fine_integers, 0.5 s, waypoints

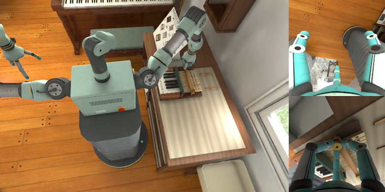R 311 -590 99, 0 0 -100, -88 -48 0, 20, tips 0 -17 146, 15 10 145, -16 8 145. L 289 453 300, 0 0 -100, 64 -77 0, 142, tips 0 82 147, 71 -41 147, -71 -41 147. Base. Camera -415 -82 1082, 46 -13 -88, -18 -98 5
31127,-58955,9855,26971,-16020,30,1953,0,-1701,14550,1487,1001,14548,-1631,841,14518,28933,45313,30020,29504,10761,-60,14210,0,8199,14658,7108,-4101,14654,-7108,-4103,14654,0,0,0

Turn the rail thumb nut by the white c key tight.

31117,-58906,9938,16094,-26921,85,510,0,403,13354,-1117,-694,12647,1100,-623,12718,28911,45352,30006,29501,10763,-55,14210,0,8202,14656,7111,-4103,14652,-7111,-4104,14652,-10,2,-4
